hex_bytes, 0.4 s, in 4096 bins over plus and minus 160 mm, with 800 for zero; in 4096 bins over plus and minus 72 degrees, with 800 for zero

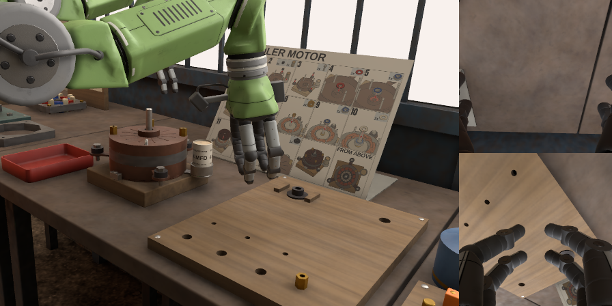R 57 228 650, 17 99 5, -21 -1 98, 22, tips 18 -19 146, 18 19 146, -18 19 146, -18 -19 146. L -205 182 1109, 1 100 0, -78 1 62, 126, tips 19 86 139, 18 -86 139, -18 -86 139, -18 86 139. Base. Camera 307, 2 30 95, 100 -6 0

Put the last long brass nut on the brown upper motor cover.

7623019047A48015EED418008008008008008008008008008008008008047FD7FD800800800000800800800800800800800800800800800800800800800
